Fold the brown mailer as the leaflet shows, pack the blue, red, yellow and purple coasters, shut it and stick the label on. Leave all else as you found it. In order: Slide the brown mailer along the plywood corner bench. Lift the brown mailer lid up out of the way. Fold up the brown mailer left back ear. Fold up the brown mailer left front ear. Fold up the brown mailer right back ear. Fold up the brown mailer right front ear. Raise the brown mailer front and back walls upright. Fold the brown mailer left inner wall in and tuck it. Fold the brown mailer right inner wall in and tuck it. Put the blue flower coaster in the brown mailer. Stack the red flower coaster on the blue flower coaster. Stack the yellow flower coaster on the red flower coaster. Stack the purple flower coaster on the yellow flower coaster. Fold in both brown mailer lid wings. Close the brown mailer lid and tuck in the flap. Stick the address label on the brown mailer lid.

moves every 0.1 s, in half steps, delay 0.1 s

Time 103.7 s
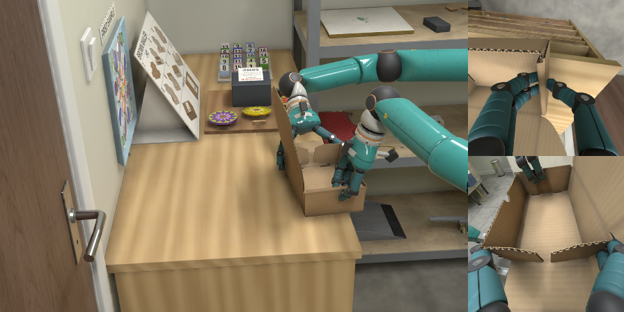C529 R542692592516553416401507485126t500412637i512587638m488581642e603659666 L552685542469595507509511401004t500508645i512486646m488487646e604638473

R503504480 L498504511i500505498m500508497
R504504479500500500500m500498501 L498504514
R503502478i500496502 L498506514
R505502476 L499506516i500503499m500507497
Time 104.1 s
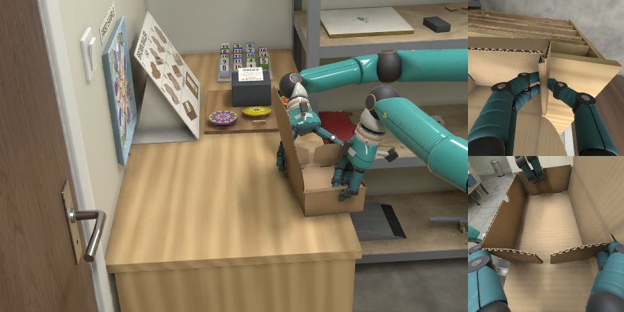C529 R542692591516552416401506486126t500410636i512588638m488582642e603659666 L552685542469595507509510401004t500509645i512487645m488488646e604638473

Rt500506504i500495503 Li500506497m500509496
Lt500484493i500506498
hold
Lm500508497
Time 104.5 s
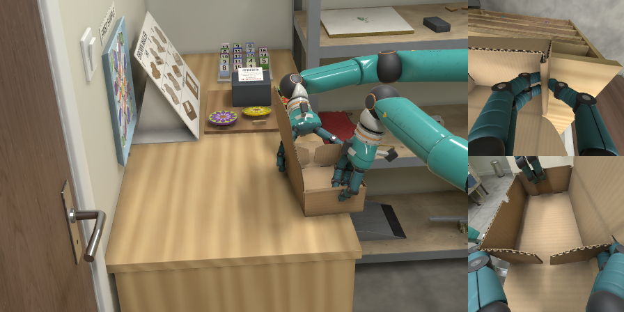C529 R542692591516552416401506485126t500409635i512588637m488582642e603659666 L552685543469595507510510401004t500510646i512488645m488489645e604638473

hold
Ri500495503 L498512514t500488495i500504499m500506498
R503504485504502505500 L497510510t500496498i500501499m500502499
R503508490504502509500t500505503i500496502m500499500 L498510507t500501500i500499500m500499500
R504508495504502509500t500502501i500499501 L498510501t500501500i500497500m500497500
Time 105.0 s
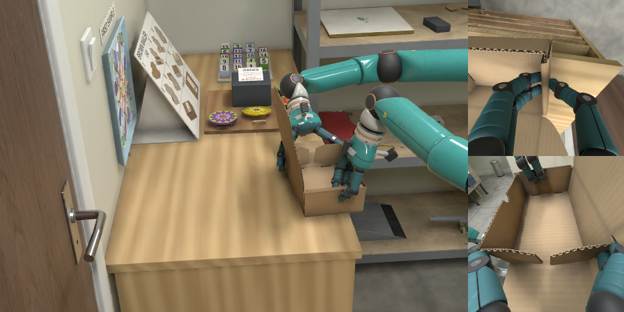C529 R543692591514553417401505486126t500409635i512588637m488582642e604659667 L552685543469595507509511401006t500512646i512489645m488489645e604638473

R502506499504502509500i500501500m500501500 L499510498i500499500m500499500
R500504500503502508500t500505503i500498502m500497502 L499510498t500499499i500498500m500498500
R500500500502500506500i500496502 L500512500t500503499i500496500m500496500
R502498499t500504503 L500514500t500507499i500492500m500492500
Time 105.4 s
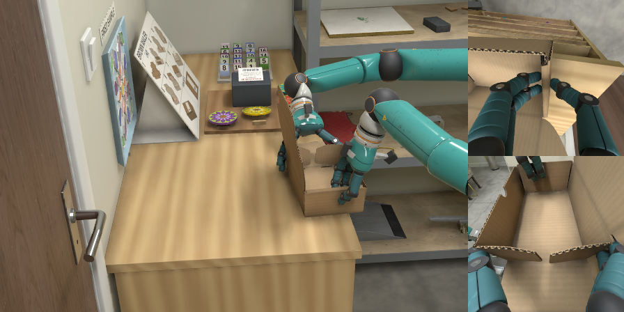C529 R543693591511555417401500487126t500411636i512589637m488581642e605659669 L552687543469595508509511401012t500514646i512485645m488486646e604639472

R502496496i500495502 L500514500t500508499i500492501m500492501
R499496496t500503502i500497502m500498501 L500510500i500493501e500500500
R499496496m500498501 L500506500t500502500m500498501e500498500
Rm500498501 Lt500495499i500502500m500503499e500498500
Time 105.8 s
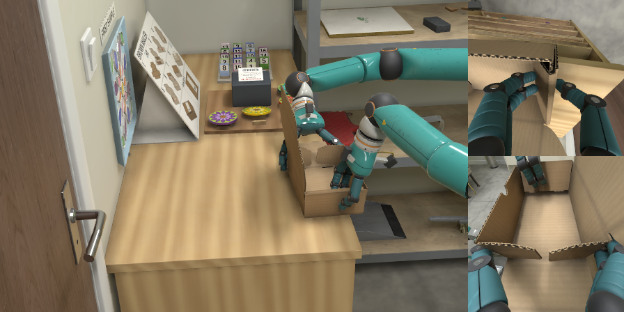C529 R543692590510556418401499487126t500413638i512585639m488579643e605659669 L552689543469595508509511401028t500523645i512476646m488479647e604639472

R500498497i500498501m500498501 Lt500488497i500509498m500508498
Rt500502501m500498501 Lt500481494i500514497m500513496
R500500497 L498500501t500480493i500514496m500513496
Rm500498501 Lt500485494i500508497m500509497
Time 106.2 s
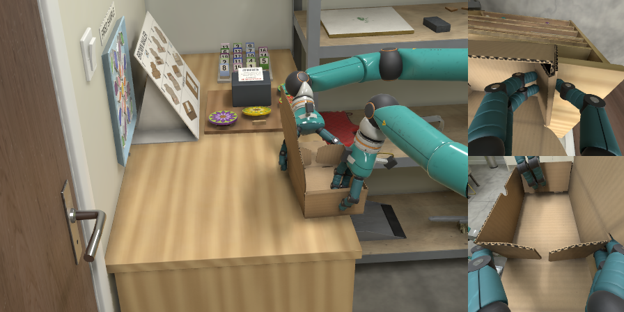C529 R543692590510556418401499487126t500413638i512585639m488579644e605658670 L552689542469595508509511401015t500516644i512483645m488485645e604639472

Lt500491497i500502500m500503500
Lt500495498i500498501m500500501
Lt500497500i500497502m500499501
Lt500498500i500497501m500498501
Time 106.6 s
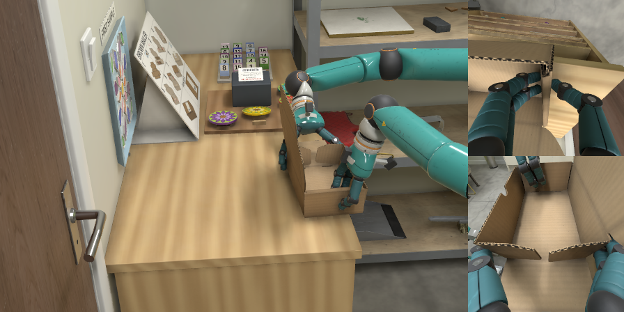C529 R543692590510556418401499487126t500413638i512585639m488578644e605658670 L552690542469595508509511401014t500516644i512484645m488486646e604639472

Lt500498500i500497501
Lt500498499m500498500
Rm500497501 Lt500498499m500498500
Lt500498499i500499500
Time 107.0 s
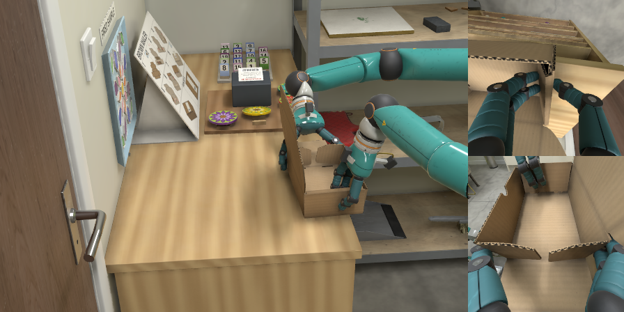C529 R543692590510556418401499487126t500413638i512585639m488578644e605659669 L552689542469595508509511401019t500518646i512481646m488483646e604639472

Lt500498499i500499500
Li500499500
hold
Lm500499500
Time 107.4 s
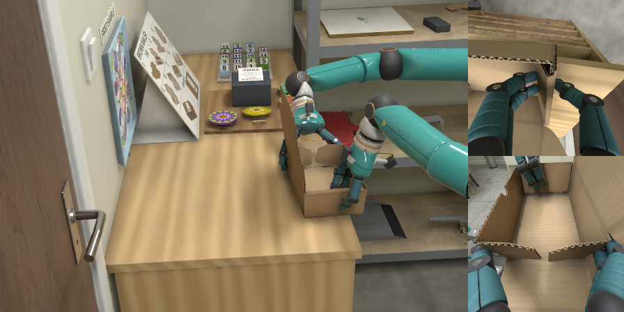C529 R543692590510556418401499487126t500413638i512585639m488577644e605659669 L552689542469595508509511401022t500519646i512479646m488482646e604639472

Lt500498500
L500502497t500499500
R502500499 L500502493t500501500
L502504489t500502500i500498500m500499500
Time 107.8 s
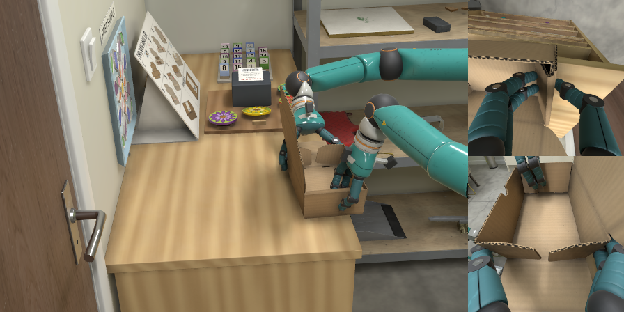C529 R543692590510556418401499487126t500413638i512585639m488577644e605659669 L552689542469595508509511401023t500520646i512479646m488481646e604639472

R498498501m500498501 L502504489t500500499i500499500m500501500
Rt500504503i500496503m500495503 L500504490t500501500i500499500m500499500
R500500503t500505503i500494504m500497502 L500502493t500503500i500497500m500496500
Rt500506503i500493504m500495502 L501502494i500496500
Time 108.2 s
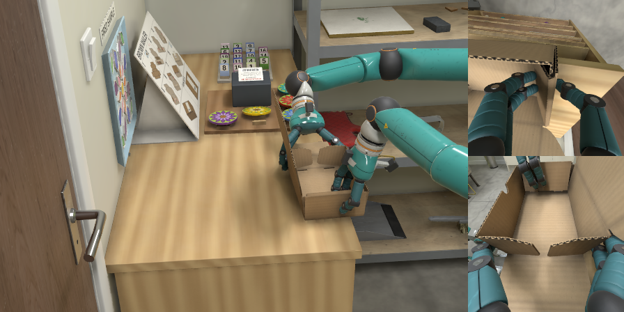C529 R543692590510556418401499487126t500415639i512584640m488575645e605658669 L552690540469595508508511401025t500521645i512477646m488480646e605640470

Rt500507504i500493504m500493503 Lt500503500m500496500
Rt500508504i500494503m500492503 Li500498500
Rt500508504m500491503
Rt500510505i500495503m500489504 Lm500501500
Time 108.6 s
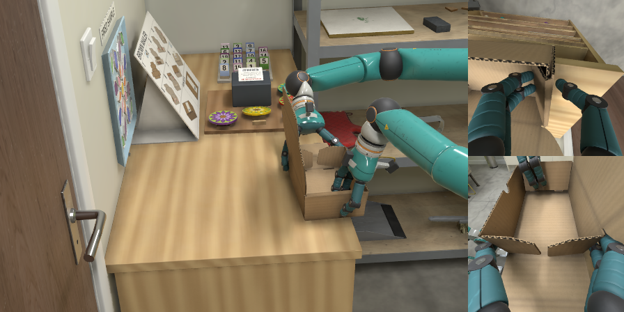C529 R543692590510556418401499487126t500417641i512579643m488573646e605658670 L552690539469595508508511401033t500524646i512473647m488476647e606640470

Rt500510505i500495502m500488504
Rt500512505i500495502m500486504
Rt500515506i500491504m500483503 Li500501500
Rt500516506i500492504m500481503 Lm500501500
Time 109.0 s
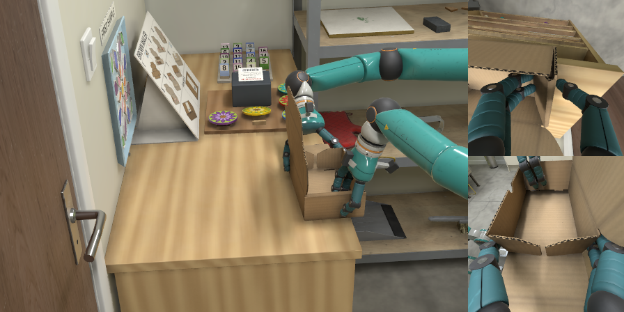C529 R543692590510556418401499487126t500421643i512574645m488570648e605658670 L552690539469595508509511401033t500524646i512473647m488476647e606640470

Rt500517506i500492504m500480503 L503498500
Rt500519506i500492503m500480503 Li500501500m500502500
Rt500520507m500480504
Rt500520507i500491503m500478504
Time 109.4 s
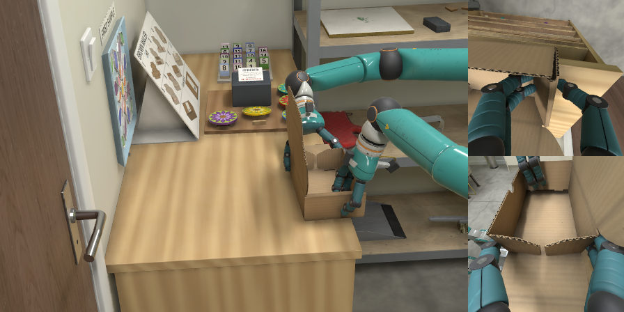C529 R543692590511556418401499487126t500421643i512573646m488569647e605659669 L553690539469595508508511401032t500524646i512473647m488477647e606640470

Rt500521507m500477504 L500500500
L500498500t500501500m500500499
Rt500523507i500491503m500475504 L496492501503504498500
Rt500524507i500490503m500473504 L493486500508508497500t500499500i500501500m500501499
Rt500525508m500472504 L494484499509508496500t500499500m500501500
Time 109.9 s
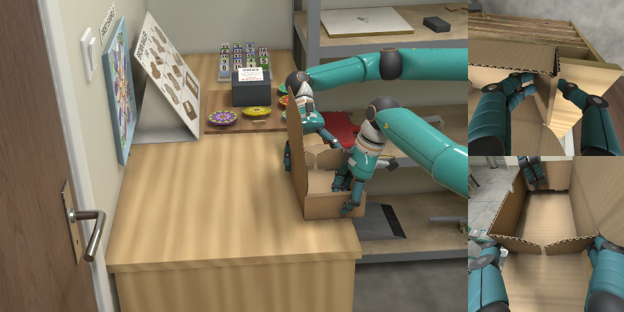C529 R543692590511556418401499487126t500421643i512572647m488568647e605659669 L552688540471595512506514401032t500525646i512474647m488477646e606639469

L495484496511506494500t500497500i500505500m500502501
Rt500526508i500490504m500470504 L495484496511504494500i500505500
L496486495511502494500t500496500i500505500m500503500
L498488494511502494500t500499500i500501500m500501500
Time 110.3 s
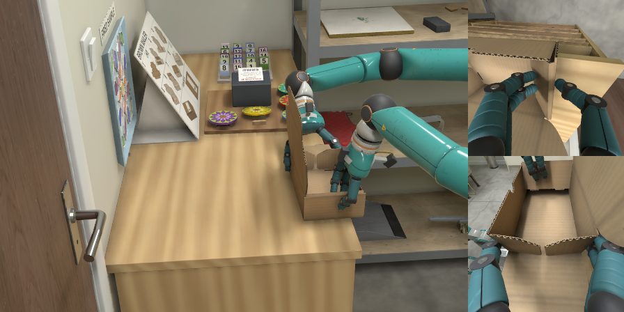C529 R543692590511556418401499487126t500421644i512572647m488568647e605659670 L551685539475595520503521402027t500522646i512478647m488479647e607639467

L498490494511502494500t500494498i500503499m500504499
Ri500490503m500469504 L499498496505502496500t500486495i500510497m500510497
R500500500 L500502497499500498500t500485495i500511497m500511497
L502504499493498500500t500482492i500514495m500514495
